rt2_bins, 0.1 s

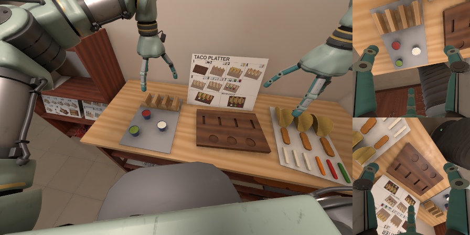R 365 -420 303, 0 0 -100, 0 100 0, 142, tips 0 -82 147, 71 41 147, -71 41 147. L 546 32 291, 0 0 -100, 0 -100 0, 142, tips 0 82 147, 71 -41 147, -71 -41 147. Base. Head -6 50. Camera 103 -9 554, 64 -7 -77, -10 -99 0

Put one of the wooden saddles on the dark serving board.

0 128 128 128 128 128 128 0 128 128 128 128 128 128 128 128 128 128 128 128 128 128 128 0 128 128 128 128 128 128 128 128 128 136 148 128 128 128
